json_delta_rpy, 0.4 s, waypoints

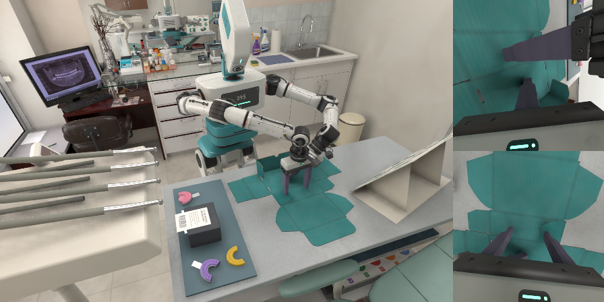R 556 36 25, 1 6 -100, -11 -99 -6, 85. L 477 52 17, -10 -67 -73, -12 -72 68, 0. Base. Camera 1100 -512 742, -75 33 -58, 43 90 -4

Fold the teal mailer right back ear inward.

{"right": {"position": {"x": -2.6, "y": -35.4, "z": 37.1}, "rotation": {"roll": 0.3, "pitch": 0.1, "yaw": 0.0}}, "left": {"position": {"x": 0.3, "y": -0.6, "z": -9.8}, "rotation": {"roll": 0.8, "pitch": 0.2, "yaw": 0.1}}}
